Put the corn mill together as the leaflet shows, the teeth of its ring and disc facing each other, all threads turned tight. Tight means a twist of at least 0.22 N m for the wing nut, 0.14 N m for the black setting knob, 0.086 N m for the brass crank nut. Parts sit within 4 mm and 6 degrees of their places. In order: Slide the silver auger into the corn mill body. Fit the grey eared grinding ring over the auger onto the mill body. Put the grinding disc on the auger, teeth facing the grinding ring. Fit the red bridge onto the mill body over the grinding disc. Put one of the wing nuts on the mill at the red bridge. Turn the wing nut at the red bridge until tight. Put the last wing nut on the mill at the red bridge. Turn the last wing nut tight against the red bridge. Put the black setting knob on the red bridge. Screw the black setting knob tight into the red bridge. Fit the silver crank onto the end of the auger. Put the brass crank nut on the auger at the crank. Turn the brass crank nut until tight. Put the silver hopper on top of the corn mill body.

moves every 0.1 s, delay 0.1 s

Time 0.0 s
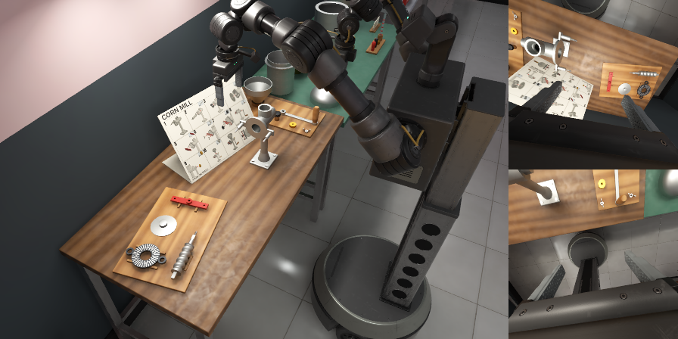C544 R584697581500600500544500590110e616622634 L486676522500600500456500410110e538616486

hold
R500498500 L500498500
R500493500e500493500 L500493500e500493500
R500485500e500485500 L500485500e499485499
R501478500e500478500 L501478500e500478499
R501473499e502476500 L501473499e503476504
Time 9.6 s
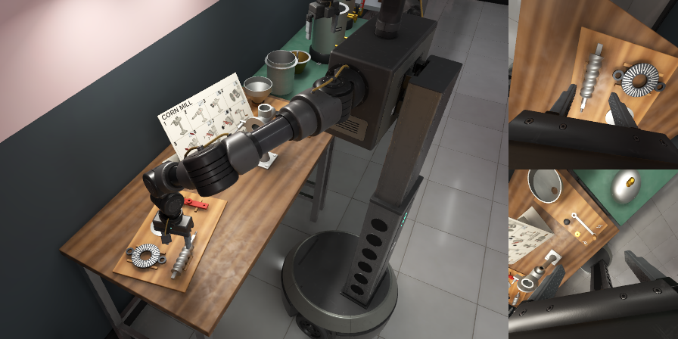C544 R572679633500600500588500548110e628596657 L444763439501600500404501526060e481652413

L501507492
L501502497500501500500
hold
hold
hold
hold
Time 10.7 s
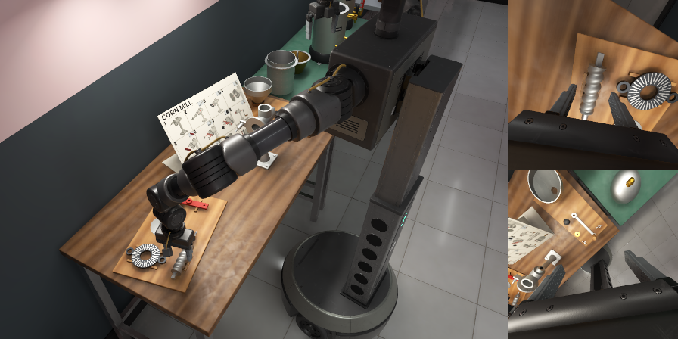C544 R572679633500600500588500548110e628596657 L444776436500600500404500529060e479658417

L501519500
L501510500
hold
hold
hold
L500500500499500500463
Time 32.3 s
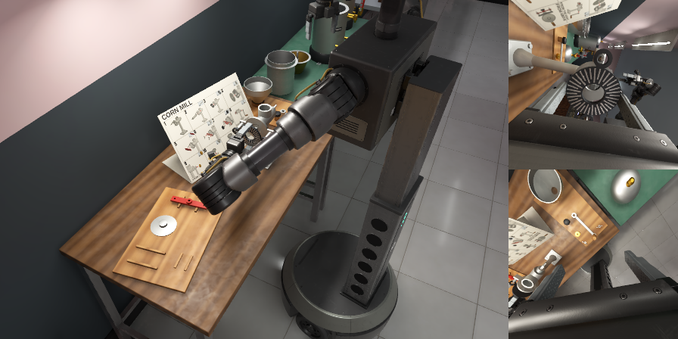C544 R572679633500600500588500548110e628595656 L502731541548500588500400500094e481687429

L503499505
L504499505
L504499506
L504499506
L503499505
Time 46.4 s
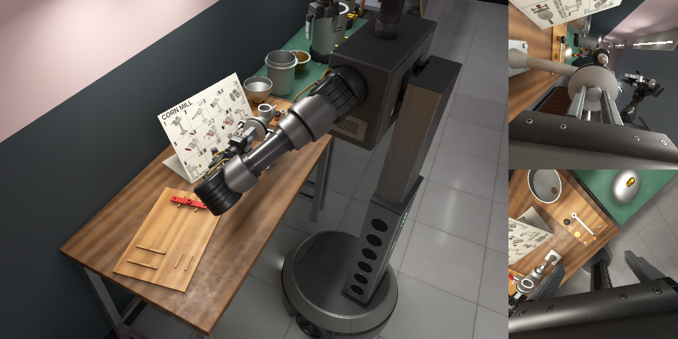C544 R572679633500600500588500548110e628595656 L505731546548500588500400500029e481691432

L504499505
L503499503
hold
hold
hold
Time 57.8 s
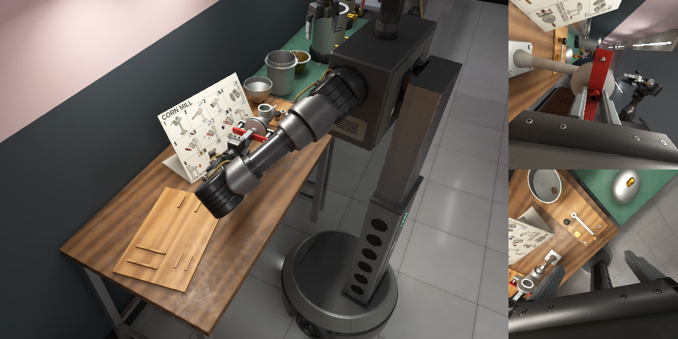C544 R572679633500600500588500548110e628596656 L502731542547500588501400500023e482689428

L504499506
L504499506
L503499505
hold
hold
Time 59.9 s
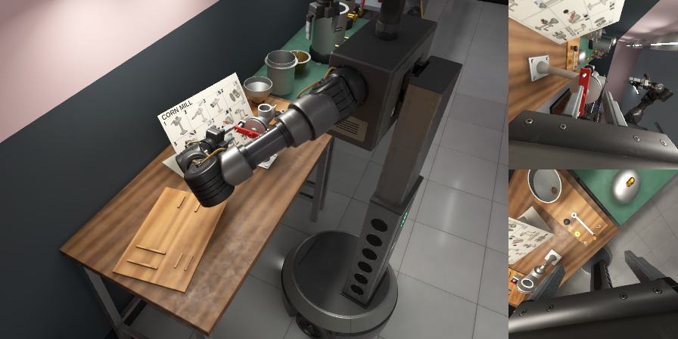C544 R572679633500600500588500548110e628596656 L483722541554524581517403517036e474674431

L479488545490512514500e470476561
L485489540489510514500
L492489533487508514500
L500490524484504514500
L507492515483500513500
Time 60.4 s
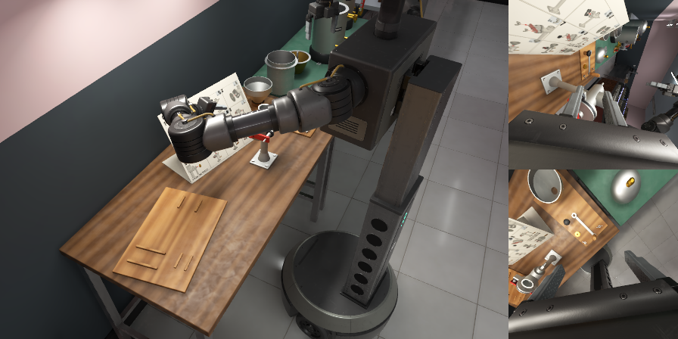C544 R572679633500600500588500548110e628595656 L476717559557552564542415531036e463661457

L515494506483496512500
L520494500483494511500
L523495495483492510500
L525496492483492509500
L526496491483491508500
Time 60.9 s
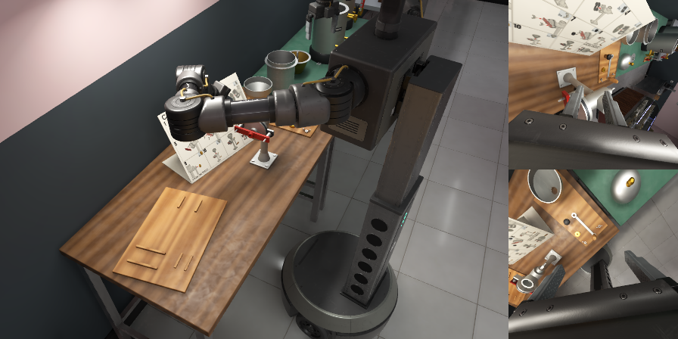C544 R572679633500600500588500548110e628595656 L486714559539578549551437558036e461651463

L527496490483491508500
L527496489483490509500e498475527
L527496488483490509500e500474534
L527495488483491509500e503473542
L527494489484491508500e508470548
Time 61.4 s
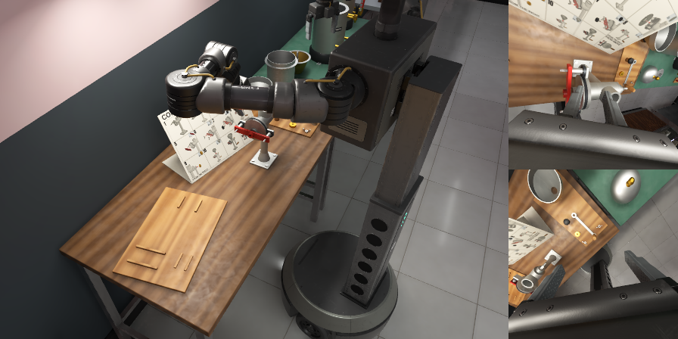C544 R572678633500600500588500548110e628595656 L499712554520593530547464581036e461639477

L527495489483490509500e512461553
L526495488483490509500e517459554
L525495488484491508500e521460551
L522495489487492506500e524465544
L516496492490494505500e521471534
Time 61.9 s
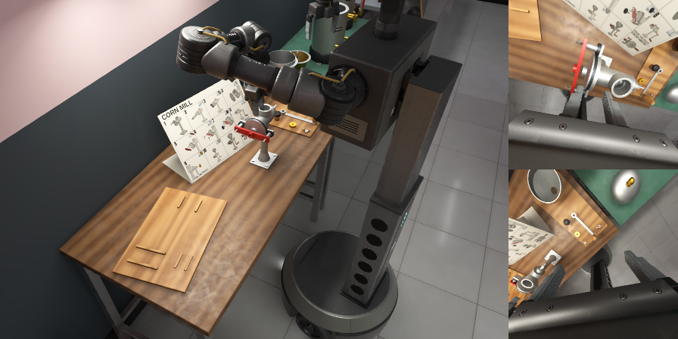C544 R572679633500600500588500548110e628596656 L511710548503600506536493593036e470621502

L510497494493496504500e516480524
Le509490512
hold
L500500499
hold
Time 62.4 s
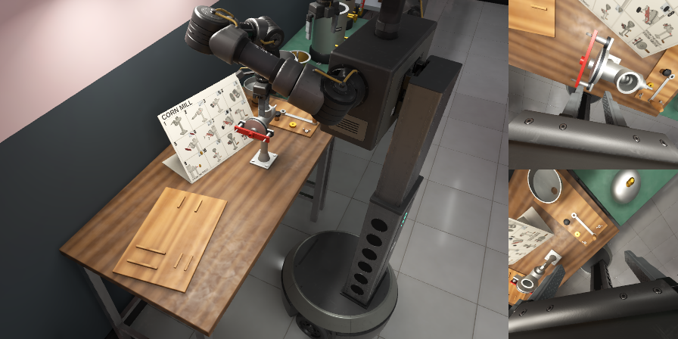C544 R572679633500600500588500548110e628595656 L514709547499600500533500594036e474615508

hold
B500500499
B500500494
B500500487
B500500480
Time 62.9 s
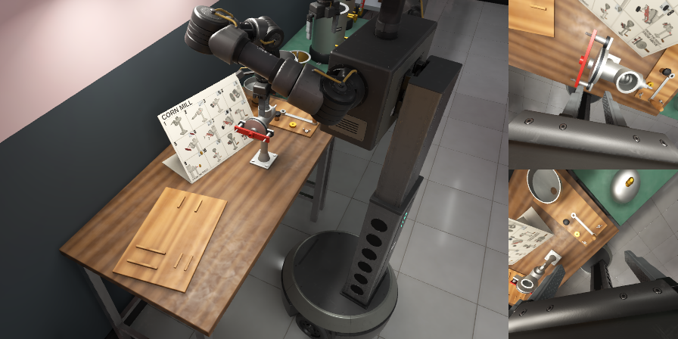C544 R573679633500600500588500547110e629595656 L514709547499600500534500594036e474615508

B500500474
R502500501500501500500 L501500501 B500500467
L501500501 B500500461
B500500456
B500500450
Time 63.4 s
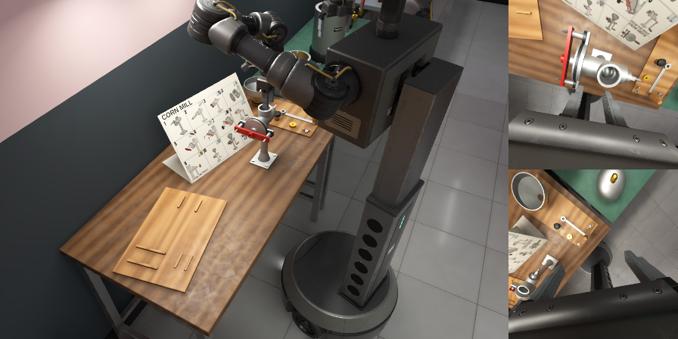C544 R589679637500600500594500534110e648595652 L519709560499600500546500589036e474615527

B500500444
B500500439
B500500434
L501499501 B500500430
B500500427
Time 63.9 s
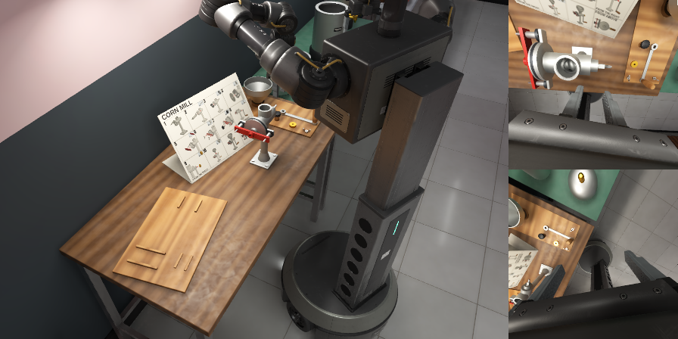C544 R615679638500600500599500515110e672595643 L530709577499600500563500577036e479615550

R501500499 L501500500 B500500423
B500500419
B500500418
B500500416
B500500414
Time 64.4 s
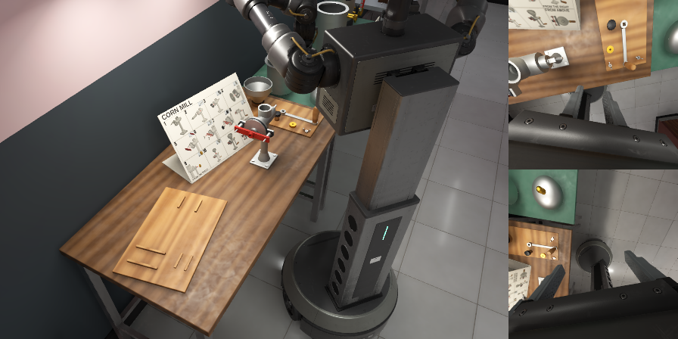C544 R654679630500600500598500483110e712596613 L555709598499600500585500553036e500615592

B500500412
B500500413
B500500413
R500499499 B500500414
B500500414
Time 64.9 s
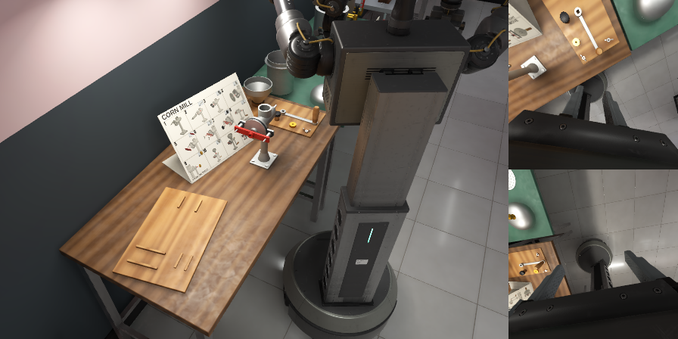C544 R689679609500600500588500452110e739596575 L585709611500600501597500524036e530615623

B500500416
B500500418
B500500421
B500500424
B500500428
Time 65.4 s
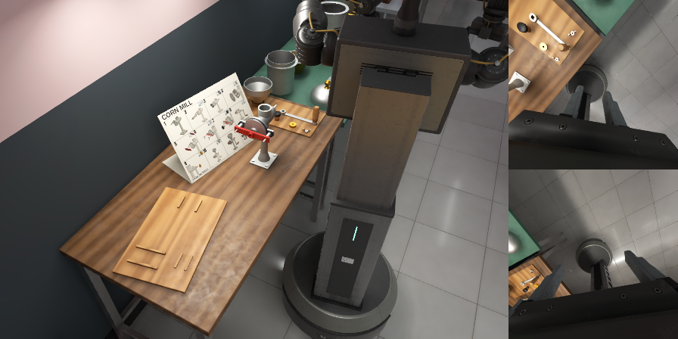C544 R713679581500600500570500429110e751596534 L614709614500600501600500494036e566615641

B500500431
B500500437
B500500442
R499500501 B500500446
B500500452
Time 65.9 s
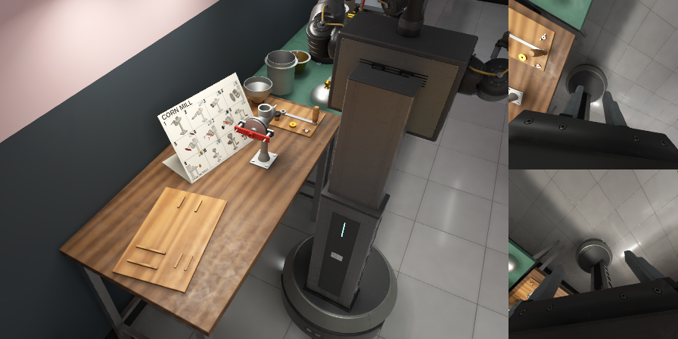C544 R726679555500600500552500415110e752596501 L637709610500600501596500472036e596615647

B500500457
L499500501 B500500464
B500500470
B500500476
L499500500 B500500483
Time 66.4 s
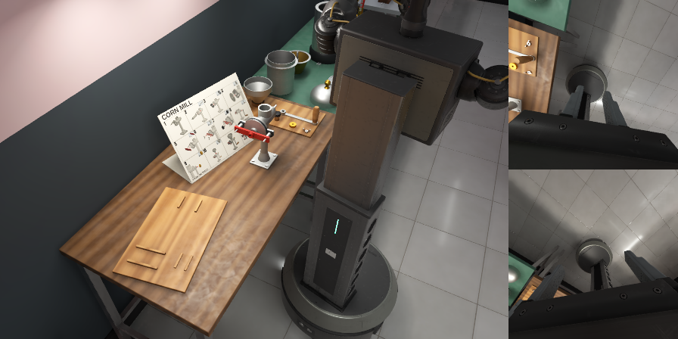C544 R730679540500600500541500409110e749596483 L649709605500600501591500460036e613615648

R499500502 L498500500 B500500490
B501500496
B507500499
L500500501 B519500500
B532500501
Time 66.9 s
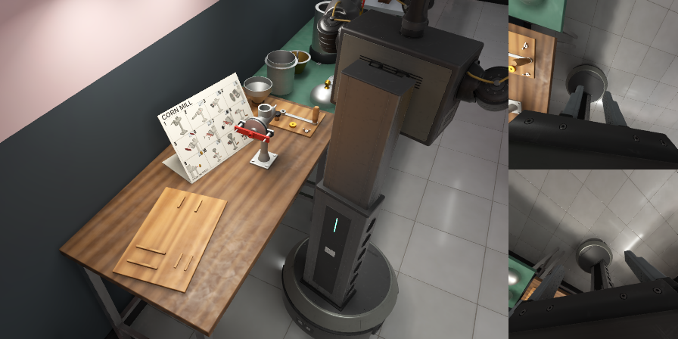C544 R732678540501600500539500408110e751595483 L652708606501600501591500458036e618615650

B543500501
R505502504 B553500500
B560500500
B564500500
B566500500
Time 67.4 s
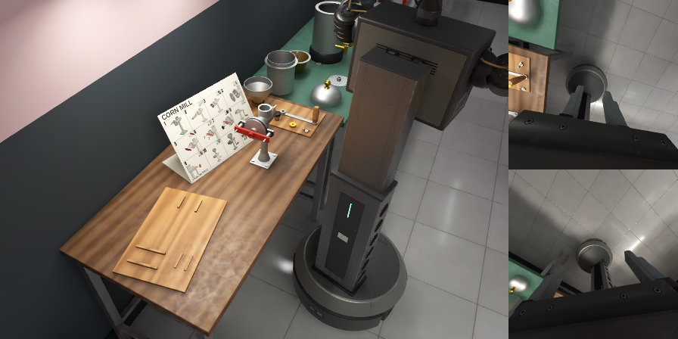C544 R752679562500600500539500408110e769595504 L671709628500600501591500458036e636615671

B565500500
B561500500
B554500500
B545500500
B534500500
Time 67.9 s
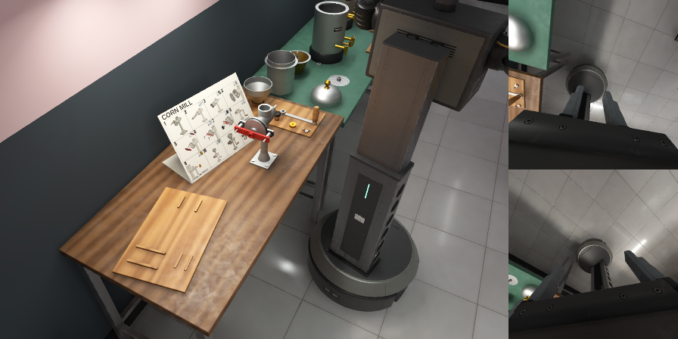C544 R773679585500600499539499408110e789595527 L692709652500600500591500458036e657615694

B522500500
L497498497 B509500501
B501500504
B499500510
R498499499 B500500517
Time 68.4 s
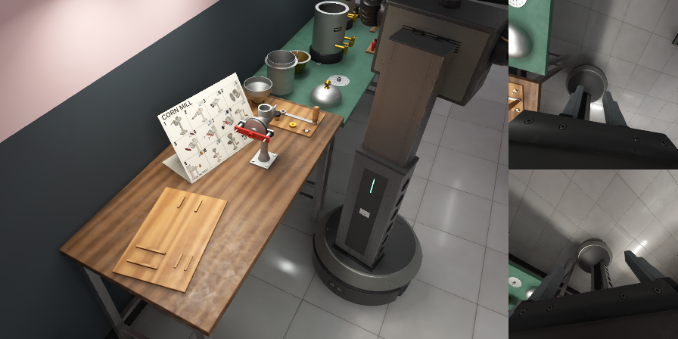C544 R775678590500600500540500408110e794595532 L694709655500600501591500459036e659615698

B500500525
R501501504 B500500532
B500500539
R498499500500499500500 L498500500 B500500545
R498499499 B500500552
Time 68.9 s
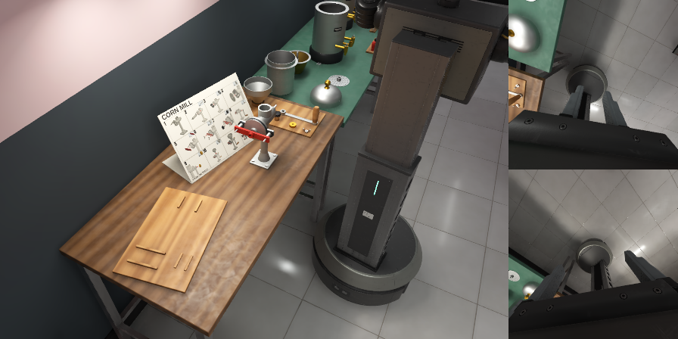C544 R771679605500600500551500414110e796595550 L683709660500600501596500470036e642615698

B500500557
B500500561
L500500501 B500500567
R499500501 B500500571
B500500577
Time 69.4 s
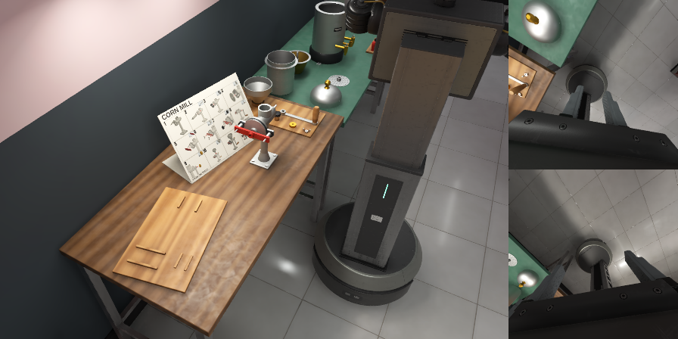C544 R759679632500600500570500429110e796596584 L659709664500600501600500493036e611615692

B500500579
B500500582
L499500500 B500500583
B500500586
B500500586
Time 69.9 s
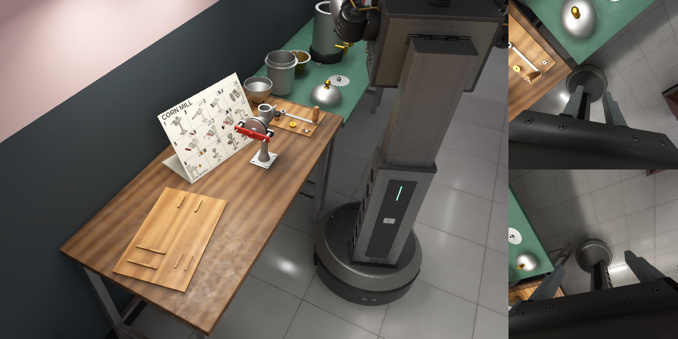C544 R733679660500600500588500453110e783595626 L629709661500600501597500524036e574615673

B500500586
B500500587
B500500585
B500500584
B500500582
